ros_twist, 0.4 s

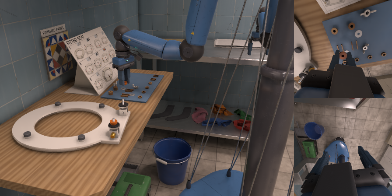R 270 -442 112, 0 0 -100, -57 -82 0, 94. L 407 397 80, 1 0 -100, 24 -97 0, 24. Base. Camera -577 928 509, 75 -50 -42, -56 -83 -2

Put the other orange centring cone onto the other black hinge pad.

right_twist: {linear: {x: 0.000, y: 0.000, z: 0.000}, angular: {x: 0.00, y: 0.00, z: 0.00}}
right_gripper: {position: 0.094}
left_twist: {linear: {x: -0.197, y: 0.119, z: 0.050}, angular: {x: 0.00, y: 0.00, z: 0.00}}
left_gripper: {position: 0.000}
cmd_vel: {linear: {x: 0.000, y: 0.000}, angular: {z: 0.000}}
